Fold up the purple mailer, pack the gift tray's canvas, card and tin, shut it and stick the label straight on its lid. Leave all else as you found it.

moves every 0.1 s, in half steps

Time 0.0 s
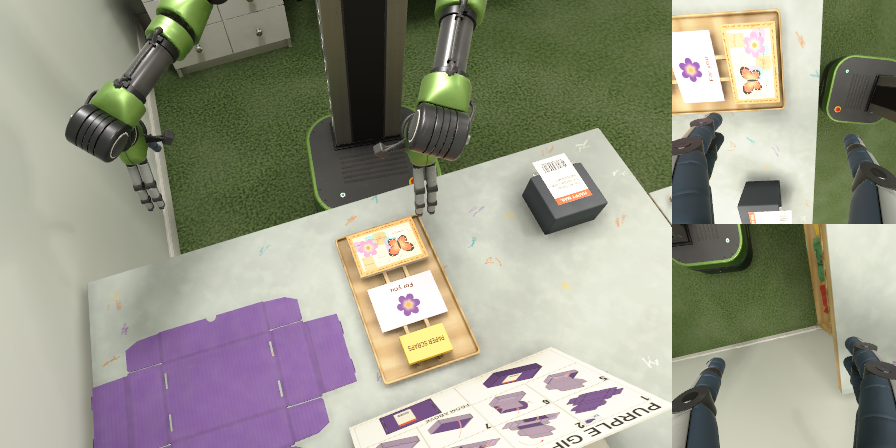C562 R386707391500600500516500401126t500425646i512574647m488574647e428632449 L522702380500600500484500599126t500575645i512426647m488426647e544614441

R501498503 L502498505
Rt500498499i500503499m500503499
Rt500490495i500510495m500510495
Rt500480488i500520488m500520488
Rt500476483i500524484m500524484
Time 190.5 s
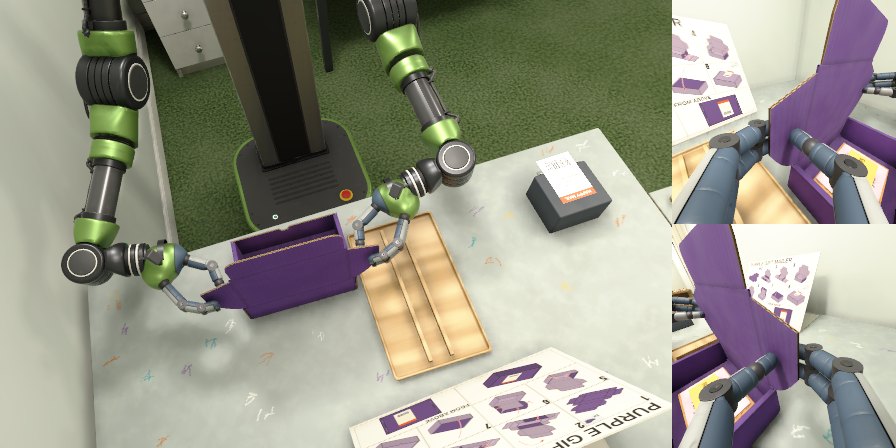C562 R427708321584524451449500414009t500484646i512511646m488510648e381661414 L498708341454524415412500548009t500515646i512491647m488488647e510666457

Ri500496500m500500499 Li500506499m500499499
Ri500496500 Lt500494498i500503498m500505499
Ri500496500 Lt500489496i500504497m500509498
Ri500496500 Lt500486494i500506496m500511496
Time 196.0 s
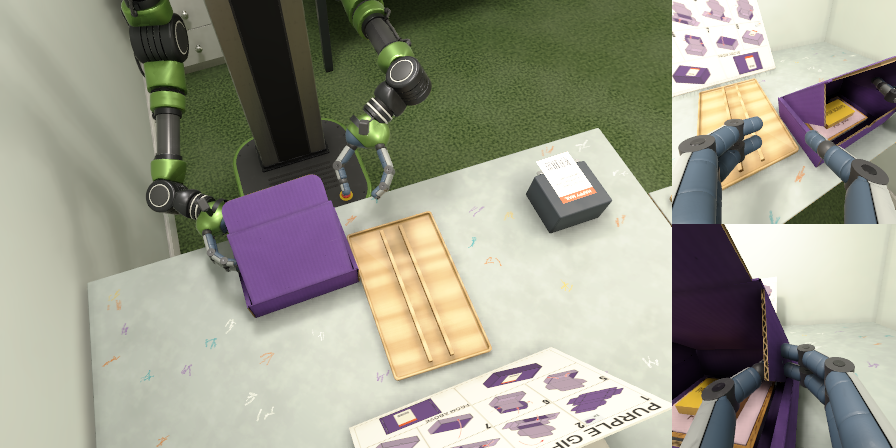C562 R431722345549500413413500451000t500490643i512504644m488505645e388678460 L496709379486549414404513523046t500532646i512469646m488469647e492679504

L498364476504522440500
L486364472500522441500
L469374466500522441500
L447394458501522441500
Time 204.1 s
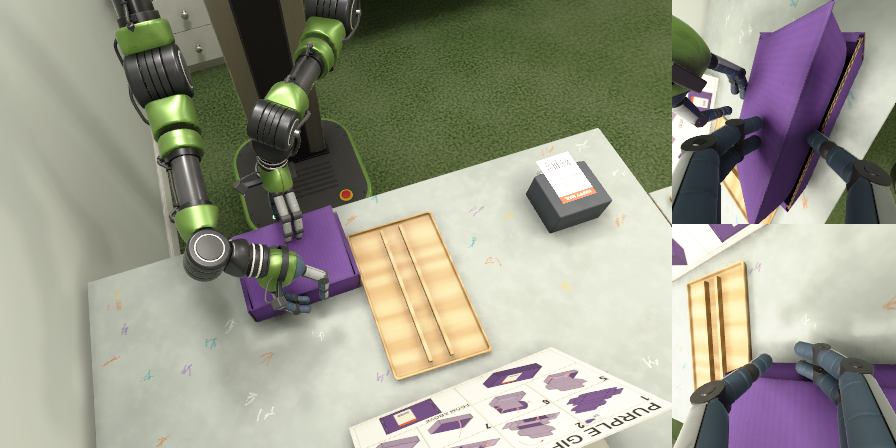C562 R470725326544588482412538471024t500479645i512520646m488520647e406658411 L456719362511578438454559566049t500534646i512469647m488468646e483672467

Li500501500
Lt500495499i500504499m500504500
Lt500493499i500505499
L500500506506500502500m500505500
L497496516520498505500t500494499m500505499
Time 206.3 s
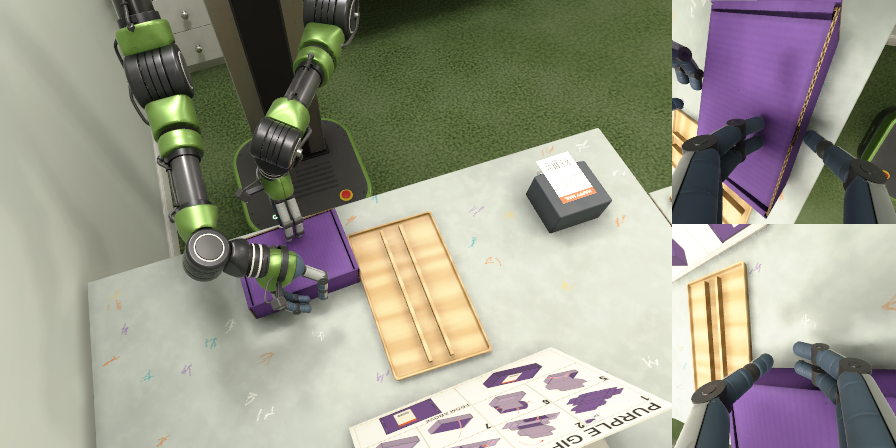C562 R470724326544588482412538471019t500481645i512517646m488517647e405658411 L455727368509588454452544576039t500528646i512472647m488472647e483670464

R466418477t500504500i500495500m500494500 L541410527449498489500t500498499i500502499m500501499
R444418485t500504500m500495500 L577424540458500487500t500494498i500505498m500505499
R427426491502500501500t500504500i500495500m500494500 L608452548472502488500t500498500i500501500m500501500
R418438499505498498500t500504500i500495500m500494500 L625470550482502490500t500493499i500505500m500505500
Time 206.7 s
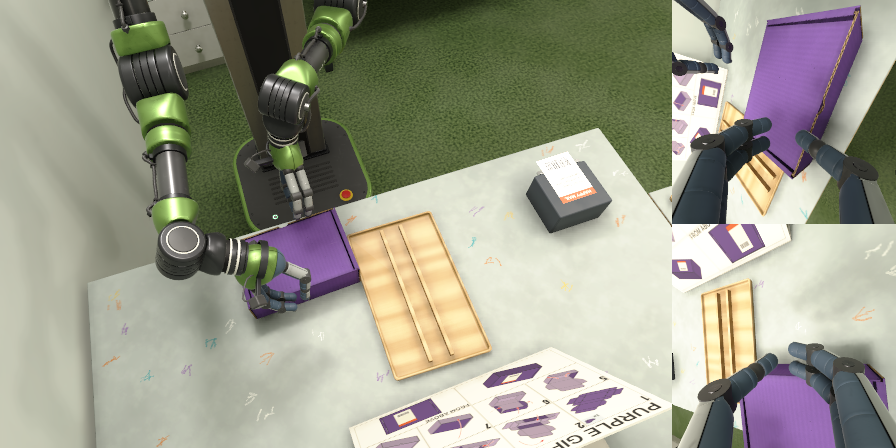C562 R462711323544588482412538471010t500485645i512513646m488512647e402659412 L465714372513574434456564562024t500520645i512479646m488479646e488676480

R411464511510496491500t500504500i500495500m500494500 L630482552489502490500t500492498i500506499m500506499
R407490525514494484500t500504500i500495500m500494499 L630486552491502488500t500490497i500508498m500508498
R403510536519492477500t500504500i500495500 L630488554491502488500t500501500i500500501m500500501
R403520542521492476500t500504500i500496500m500497500 L628486553491502488500t500506502m500498501
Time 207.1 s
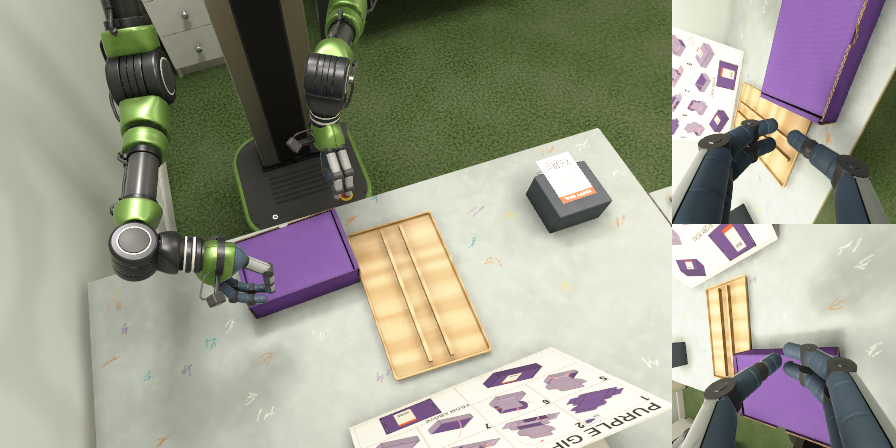C562 R447708325551585489416546471000t500490645i512507647m488505646e394661413 L486711380516569429460570559010t500512643i512485645m488485645e493678494

R402524544524490474500t500504500i500497500m500499500 L630486554491502488500
R409524542523492476500t500501500i500499500 L628486551491500488500i500499500
R434516530517494483500t500503499i500496499m500497499 L630488552491500488500
Rt500507496i500494497m500494497 L630490552491500488500
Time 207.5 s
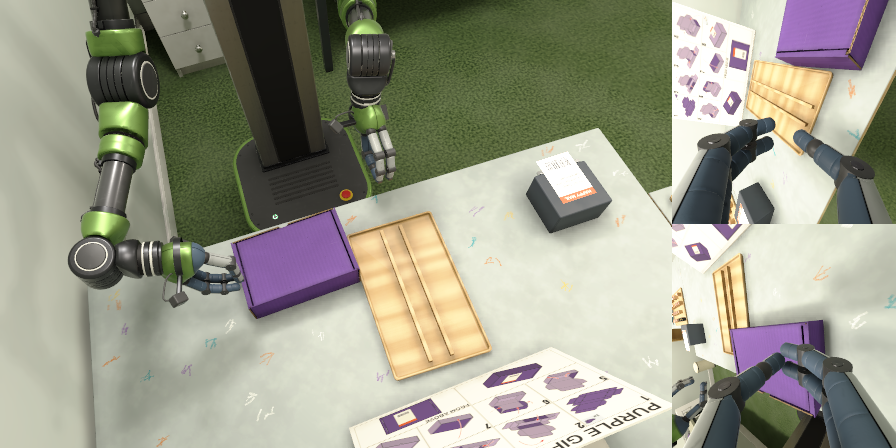C562 R433711332562578501425561475000t500493645i512504647m488504647e387660412 L507709388519564426465575556020t500519645i512482647m488482646e493679504

Rt500510495i500492496m500492496 L630494554491502488500
R499500504t500506497i500495498m500495498 L630498554491502490500
Rt500500501i500499500m500499500 L630504554493502491500
L630510554493502489500
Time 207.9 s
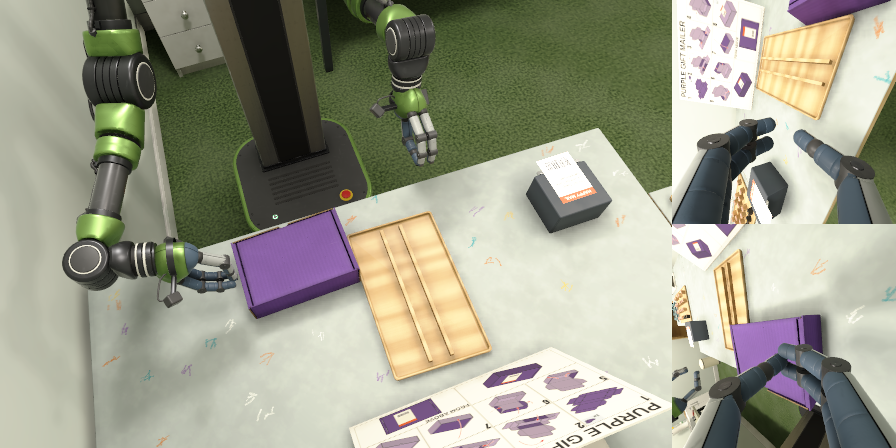C562 R431712333563577503426562475000t500495644i512503646m488503646e386660411 L529708397521559422470580553020t500519645i512482646m488482646e490678509

L628514553493502489500
Rt500502499 L628516551491500488500
L630516552491500488500
L630514552491500488500
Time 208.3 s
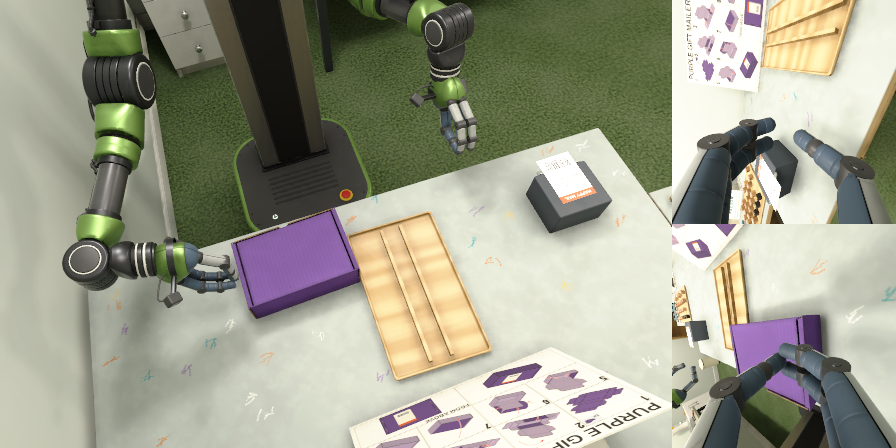C562 R431712333563577503426562475000t500494645i512503646m488503646e386660411 L550711405523554419476584549020t500519645i512482646m488482646e488678508

L630516554493502489500
L628516553493502489500
L630514554493502489500
L628516553491502488500
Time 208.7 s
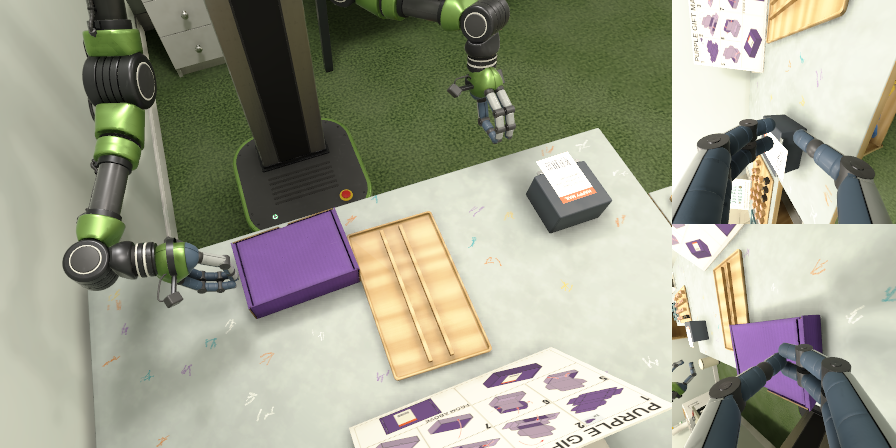C562 R431712333563577503426562475000t500494645i512503646m488503646e386660411 L571713413524549417481587546020t500519645i512482646m488482646e492679502

L630514554491500488500
L622514551493500491500
L589508537
L548506521
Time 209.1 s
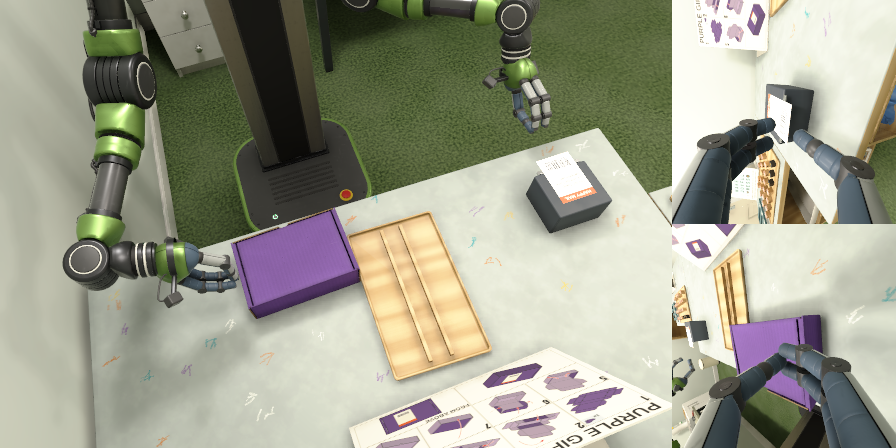C562 R431712333563577503426562475000t500494645i512503646m488503646e386660411 L591716420526544414486590542020t500519645i512482646m488482646e501678497

L514502507499500497500
hold
L497498501
hold
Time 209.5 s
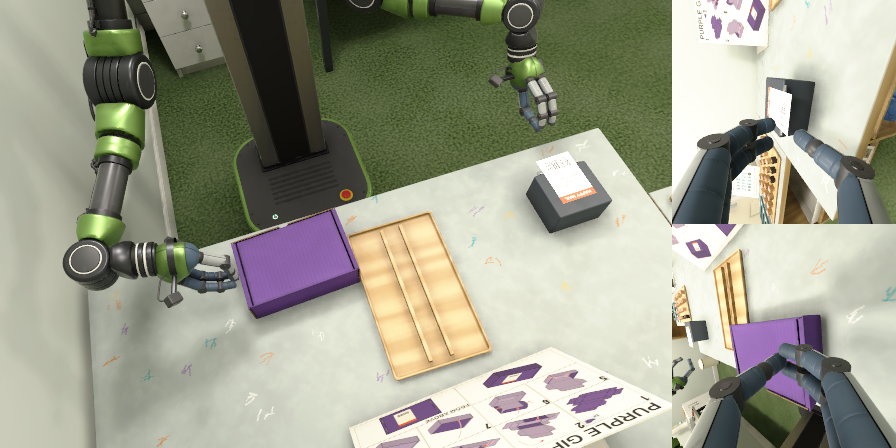C562 R431712333563577503426562475000t500494645i512503646m488503646e386660411 L593716421526543414487590542020t500519645i512482646m488482646e502678497

L499498502
hold
R497498501 L497500501
hold
hold
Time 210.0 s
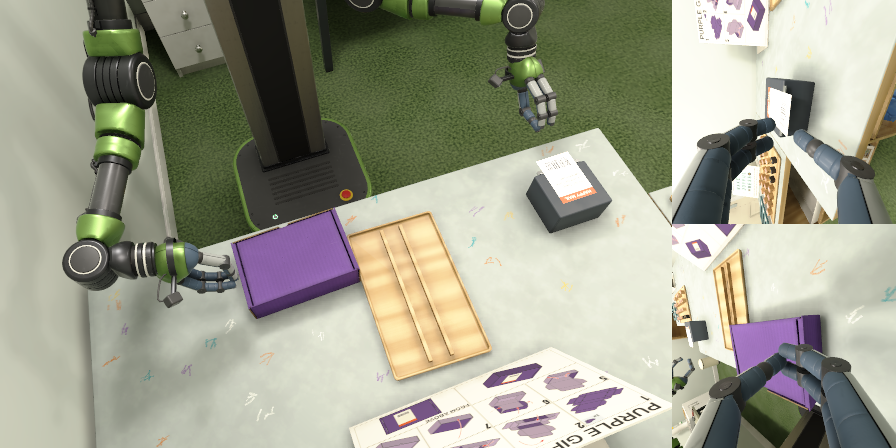C562 R431712333563577503426562475000t500494645i512503646m488503646e386660411 L593716421527543414487590542020t500519645i512482646m488482646e502678497

hold
hold
L508520484489498496500
L518540466479498493500
L523554451472498490500
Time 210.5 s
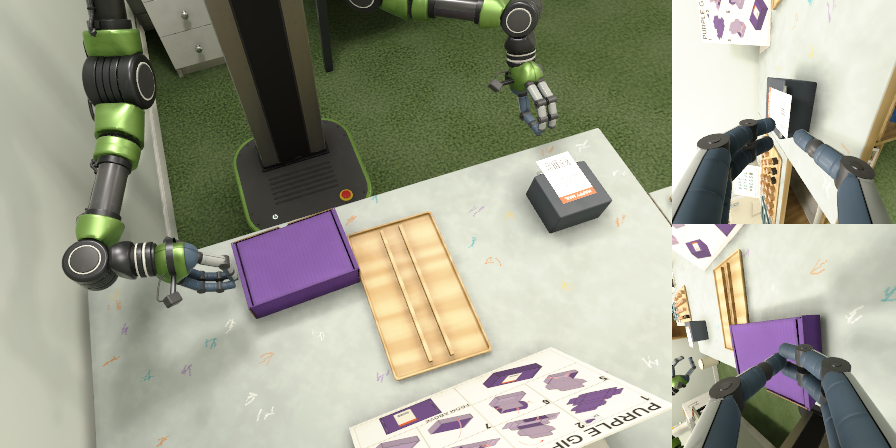C562 R431712333563577503426562475000t500494645i512503646m488503646e386660411 L594719419528539412488592537020t500519645i512482646m488482646e502678497

L524552449472498490500
L522538450477498492500
L520524454485498495500
L518510455491498497500
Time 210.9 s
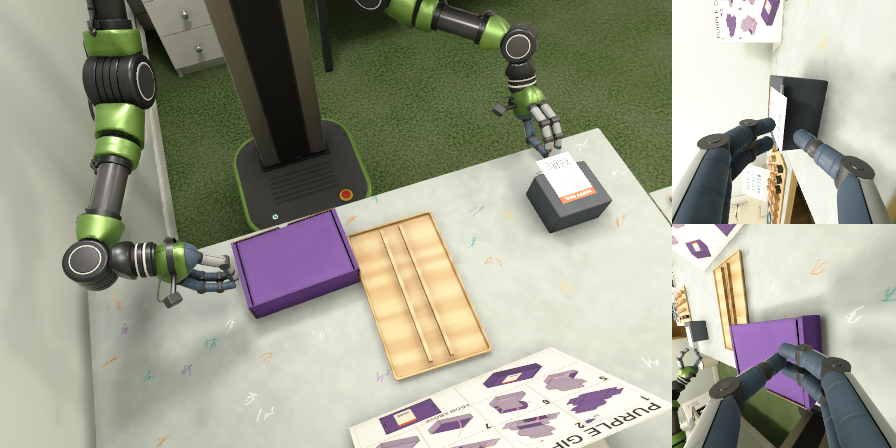C562 R431712333563577503426562475000t500494645i512503646m488503646e386660411 L598726410530525408492597524020t500519645i512482646m488482646e507678494

L514504460494498498500
L508502471
L505500485498500499500
L501498496
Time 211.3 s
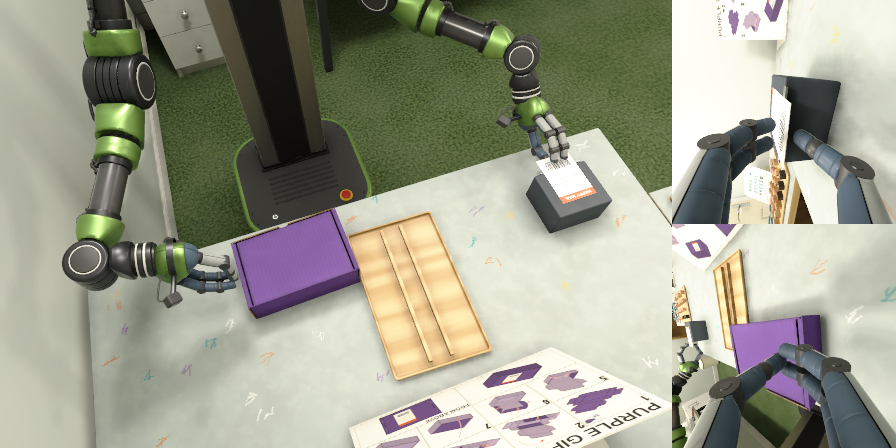C562 R431712333563577503426562475000t500494645i512503646m488503646e386660411 L600726404531523408493597522020t500519645i512482646m488482646e510677492

hold
hold
hold
Lt500496500i500504500m500504500
hold
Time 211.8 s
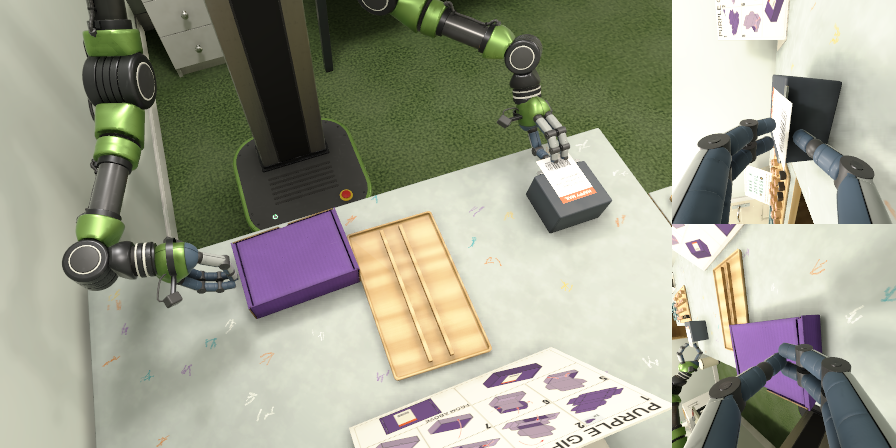C562 R431712333563577503426562475000t500494645i512503646m488503646e386660411 L600726404530523407493597522017t500518645i512484646m488483646e510677492

Lt500495500i500504500m500504500
Lt500495500i500505500m500505500
Lt500496500
Lt500495500i500505500m500505500
